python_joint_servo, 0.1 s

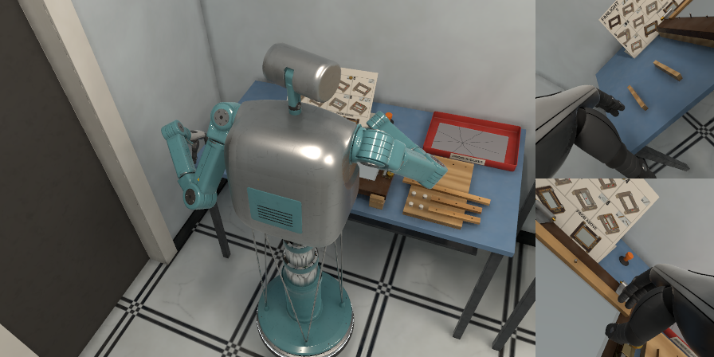R joints 39 35 -57 105 18 -75 57, 491 -164 145, 1 0 -100, 100 1 1, 37, tips 16 21 124, 21 73 126, 4 73 125. L joints -33 9 71 130 66 -89 -38, 151 490 196, 0 0 -100, -100 0 0, 96, tips 15 12 123, 21 -106 124, 4 -106 125. Torso joints 426. Base. Camera -910 -423 1401, 60 35 -72, 41 -91 -9
right.servo_j([0.686, 0.613, -0.990, 1.837, 0.315, -1.305, 0.988])
right.gripper.move(0.037)
right.move_thumb(0.016, 0.021, 0.124)
right.move_index(0.021, 0.073, 0.126)
right.move_middle(0.004, 0.073, 0.125)
left.servo_j([-0.570, 0.151, 1.237, 2.270, 1.160, -1.554, -0.666])
left.gripper.move(0.096)
left.move_thumb(0.015, 0.012, 0.123)
left.move_index(0.021, -0.106, 0.124)
left.move_middle(0.004, -0.106, 0.125)
torso.move(0.426)
base.move(0.000, 0.000, 0.000)

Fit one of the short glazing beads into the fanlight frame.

right.servo_j([0.600, 0.784, -0.944, 1.963, 0.356, -1.252, 0.991])
right.move_thumb(0.016, 0.020, 0.124)
right.move_index(0.021, 0.072, 0.126)
left.servo_j([-0.570, 0.151, 1.236, 2.270, 1.158, -1.554, -0.666])
